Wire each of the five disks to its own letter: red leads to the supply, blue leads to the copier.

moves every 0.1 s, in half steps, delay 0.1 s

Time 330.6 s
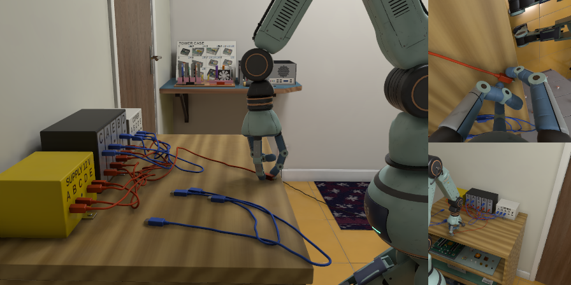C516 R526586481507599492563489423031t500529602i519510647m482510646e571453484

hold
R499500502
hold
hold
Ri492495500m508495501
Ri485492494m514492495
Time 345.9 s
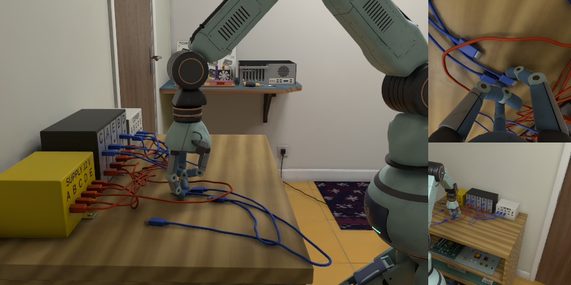C516 R482586455498600499402498518031t500528602i518510647m482511647e549469472

hold
R500502500m499499500
R500504500
Rm500499500
Rm500499500
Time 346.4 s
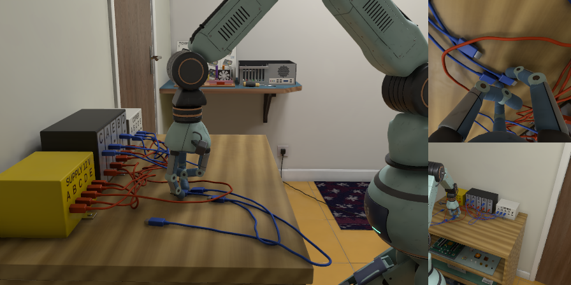C516 R482586455498600500402498518031t500528602i518510647m482510646e549470472

hold
Rm500499501
hold
R500502500
R500500500
hold
Rm500501500
Rm500501499
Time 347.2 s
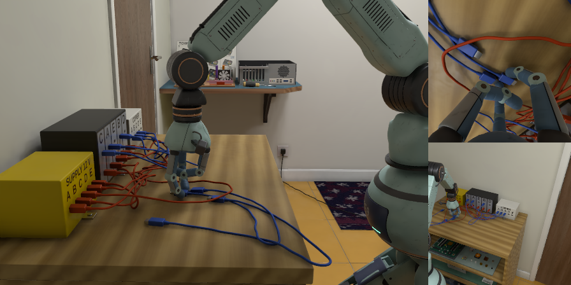C516 R482586455498600500402498518030t500528602i518510647m482510647e549470472

Rm500501498
Ri492495500m498502499
Ri490494499m509494499
Ri490494499m508495501
Ri489494498m508495501
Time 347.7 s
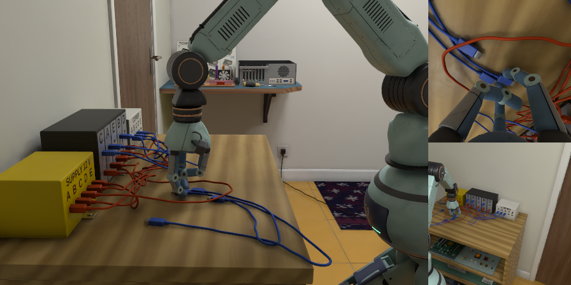C516 R482586455498600499402498518025t500528602i513506647m483510647e549470472

Ri487495496m509496500
Ri486496495m510495499
Rm512495498
Ri487499495m512496497
Ri487500495m512496496
